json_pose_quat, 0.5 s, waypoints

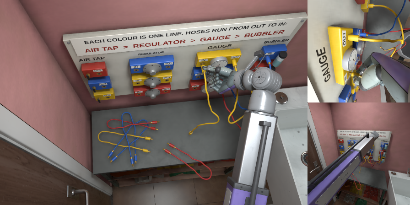R 755 -167 440, 68 72 -14, -2 -18 -98, 0, tips 17 38 121, 16 62 122, 7 32 70, -8 29 64, -17 31 56. Base. Camera 327 128 1277, 38 -9 -92, -24 -97 0
{"arm": {"position": [0.755, -0.167, 0.440], "rotation": [0.593, -0.717, 0.243, -0.275], "gripper": 0.000, "thumb": [0.017, 0.038, 0.121], "index": [0.016, 0.062, 0.122], "middle": [0.007, 0.032, 0.070], "ring": [-0.008, 0.029, 0.064], "little": [-0.017, 0.031, 0.056]}, "base": [0.000, 0.000, 0.000]}

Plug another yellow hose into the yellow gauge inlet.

{"arm": {"position": [0.750, -0.163, 0.438], "rotation": [0.595, -0.716, 0.239, -0.275], "thumb": [0.019, 0.047, 0.118], "index": [0.017, 0.052, 0.120], "ring": [-0.008, 0.029, 0.063], "little": [-0.017, 0.031, 0.057]}}
